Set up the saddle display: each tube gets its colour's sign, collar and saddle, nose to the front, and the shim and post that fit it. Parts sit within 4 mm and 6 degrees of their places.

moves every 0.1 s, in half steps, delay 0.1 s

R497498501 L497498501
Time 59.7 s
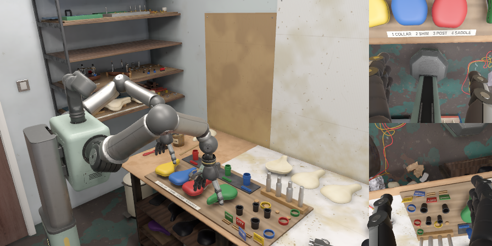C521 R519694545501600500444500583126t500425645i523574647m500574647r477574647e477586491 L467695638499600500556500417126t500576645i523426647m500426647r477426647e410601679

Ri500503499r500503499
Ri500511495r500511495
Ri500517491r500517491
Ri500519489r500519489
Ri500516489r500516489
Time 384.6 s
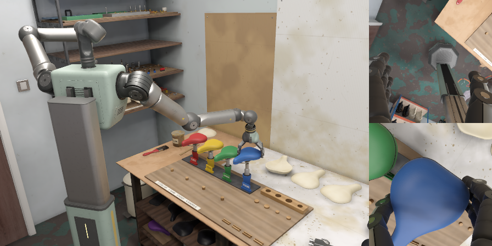C521 R586710664505599510598497480118t500432645i523559647m500568647r477562646e501646638 L354612733500600500595500470126t500576645i523426647m500426647r477426647e291533695

R497506498
R496506500
R497506498
R497506498
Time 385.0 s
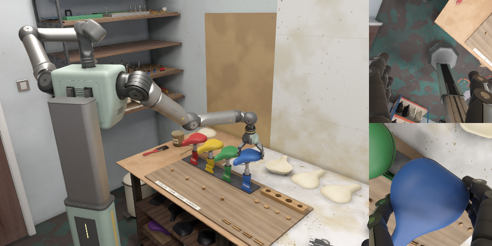C521 R586713664504600509598498481118t500432645i523559647m500568647r477562646e501646638 L354612734500600500595500470126t500576645i523426647m500426647r477426647e291533695

R497506498
R496506500
R497508501
R498508499
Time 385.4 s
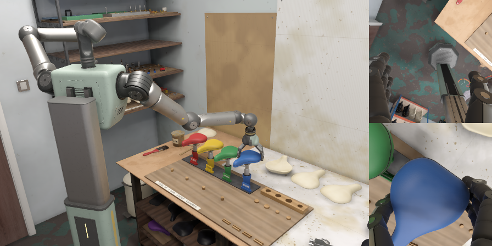C521 R586715664504600509598498481118t500432645i523559647m500568647r477562646e501646638 L354612733500600500595500470126t500576645i523426647m500426647r477426647e291533695

R498506496
R498506496
R497506498
R497506498
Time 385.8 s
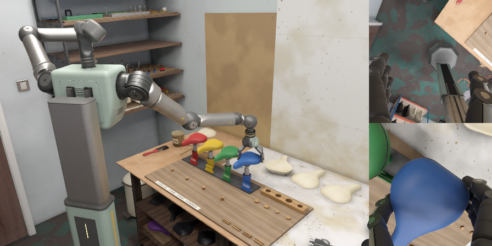C521 R586718664504600509598498481118t500432645i523559647m500568647r477562646e501645639 L354612734500600500595500470126t500576645i523426647m500426647r477426647e291533695

R497506498
R497506498t500523503r500482502
hold
hold
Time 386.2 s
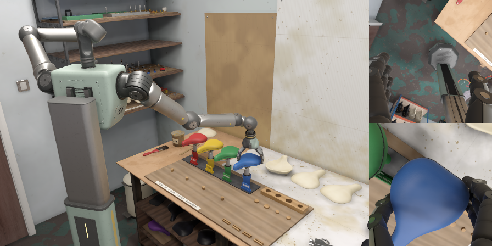C521 R586720664504599509598498481118t500432645i523559647m500567647r477562646e501645639 L354612734500600500595500470126t500576645i523426647m500426647r477426647e291533695

hold
R497498498t500512503i500494501m500494502r500491502
Rt500500501i500500501m500501500r500500501
Rt500499500i500501500r500501500
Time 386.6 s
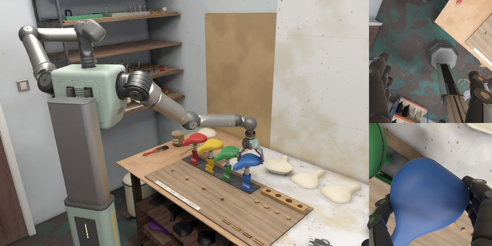C521 R586720664504599509598497481120t500430645i523560647m500568647r477563646e501645639 L354612734500600500595500470126t500576645i523426647m500426647r477426647e291533695

hold
Rt500500501i500501500m500501500r500501500
Rt500499500
Rt500496500i500505500m500504500r500505500
R498496499t500494500i500512500m500507499r500507501
Rt500493498i500513498m500508497r500509499
Rt500497499m500505498r500507499
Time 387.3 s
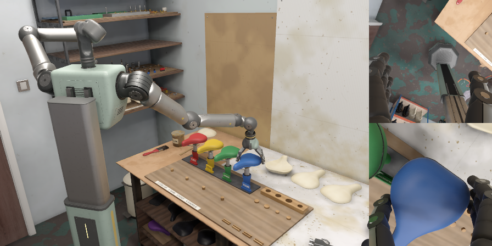C521 R586720664504600509598498481126t500424644i523571647m500575646r477571647e501645639 L354612734500600499595500470126t500576645i523426647m500426647r477426647e291533695

Rm500501499
Rm500499501
Rm500498501
hold
Rr500499500
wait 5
R497496498
R497494498
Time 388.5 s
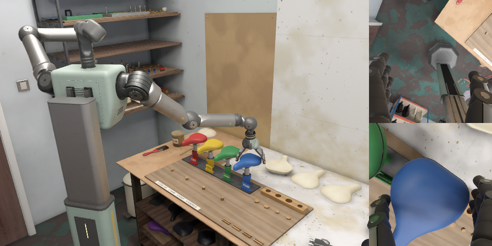C521 R586720664504600509598498481126t500422643i523576645m500577645r477576645e501645639 L354612734500600500595500470126t500576645i523426647m500426647r477426647e291533695

R497482498
R497464498
R493446496502500497500
R486424489505500491500
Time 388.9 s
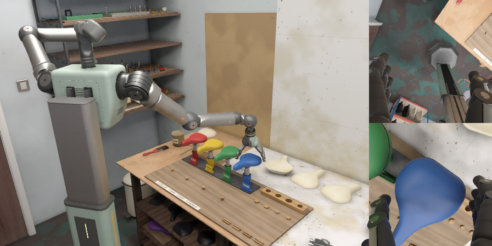C521 R586715663505599509598497481126t500422643i523576645m500577645r477576645e501646639 L354612734500600499595500470126t500576645i523426647m500426647r477426647e291533695

R465422472510500487500
R443436454515500483500
R431458447517500482500
R434474447516500484500
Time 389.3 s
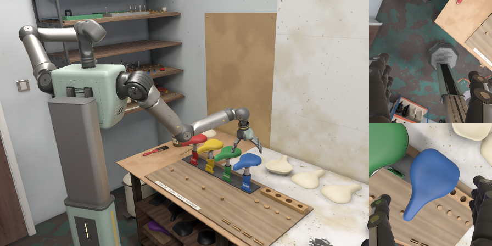C521 R578700657516597518597487480126t500422643i523576645m500577645r477576645e491658628 L354612734500600499595500470126t500576645i523426647m500426647r477426647e291533695

R444486453515500483500
R457494463515500483500
R473498475513500487500
R488500488
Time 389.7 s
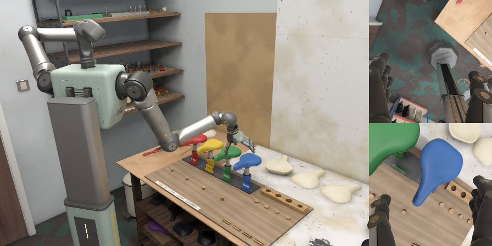C521 R567697648529591529595477478126t500422643i523576645m500577645r477576645e473668624 L354612733500600500595500470126t500576645i523426647m500426647r477426647e291533695

hold
hold
hold
hold
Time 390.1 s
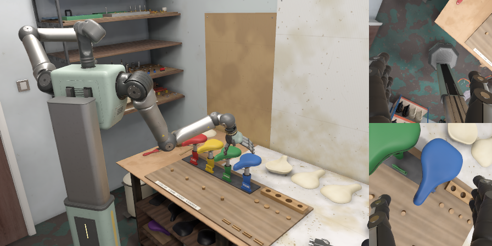C521 R567698647530590530595476478126t500422643i523576645m500577645r477576645e470668626 L354612734500600499595500470126t500576645i523426647m500426647r477426647e291533695

hold
hold
hold
R501498498
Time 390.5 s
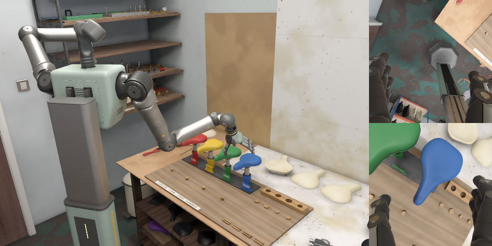C521 R567698647530591530595476478126t500422643i523576645m500577645r477576645e470668626 L354612734500600499595500470126t500576645i523426647m500426647r477426647e291533695

hold
R499498497
hold
hold
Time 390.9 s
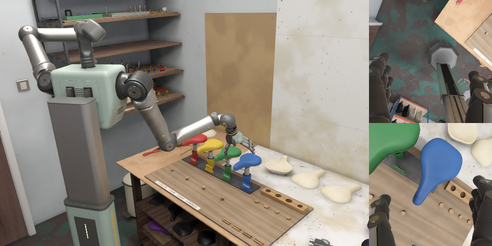C521 R567698647530591530595476478126t500422643i523576645m500577645r477576645e470668626 L354612734500600499595500470126t500576645i523426647m500426647r477426647e291533695

hold
hold
hold
hold
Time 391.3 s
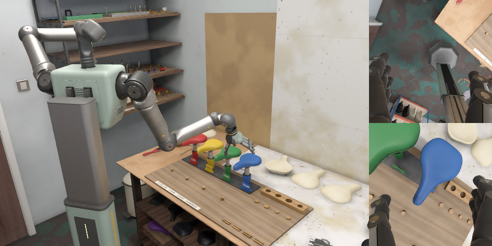C521 R567698647530591530595476478126t500422643i523576645m500577645r477576645e470668626 L354612734500600499595500470126t500576645i523426647m500426647r477426647e291533695

hold
hold
hold
hold
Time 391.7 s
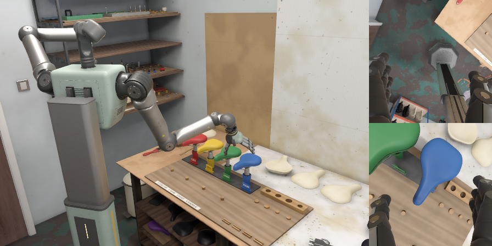C521 R567698647530591530595476478126t500422643i523576645m500577645r477576645e470668626 L354612734500600499595500470126t500576645i523426647m500426647r477426647e291533695

done
